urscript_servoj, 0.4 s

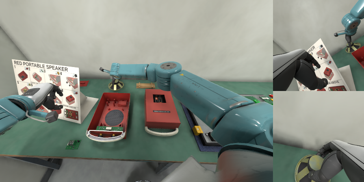R joints 95 16 -98 51 48 -57 110, 772 -172 48, 32 28 -91, 67 -74 0, 48, tips 15 15 124, 22 78 125, 4 79 125. L joints 79 43 -62 130 27 -82 63, 560 117 195, 41 -9 -91, -89 19 -42, 23, tips 15 -20 124, 15 -73 125, 6 -43 74. Torso joints 206. Base. Head -29 43. Camera 186 -40 484, 64 -35 -68, -48 -88 0
servoj([1.6594, 0.2751, -1.7133, 0.8975, 0.8401, -0.9939, 1.9225]) # right
rq_move(127) # right
set_thumb([0.015, 0.015, 0.124]) # right
set_index([0.022, 0.078, 0.125]) # right
set_middle([0.004, 0.079, 0.125]) # right
servoj([1.3824, 0.7461, -1.0890, 2.2613, 0.4726, -1.4279, 1.1043]) # left
rq_move(193) # left
set_thumb([0.015, -0.020, 0.124]) # left
set_index([0.015, -0.073, 0.125]) # left
set_middle([0.006, -0.043, 0.074]) # left
set_torso([0.206])
set_base([0.000, 0.000, 0.0000])
set_head([-0.4992, 0.7513])

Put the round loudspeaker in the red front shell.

servoj([1.7637, 0.3711, -1.7218, 1.1016, 0.8954, -1.0612, 1.9017]) # right
rq_move(167) # right
set_thumb([0.018, 0.049, 0.115]) # right
set_index([0.021, 0.056, 0.120]) # right
set_middle([0.004, 0.067, 0.122]) # right
servoj([1.3819, 0.7462, -1.0896, 2.2630, 0.4713, -1.4289, 1.1052]) # left
rq_move(194) # left
set_index([0.014, -0.073, 0.125]) # left
set_base([0.000, 0.000, -0.0001])
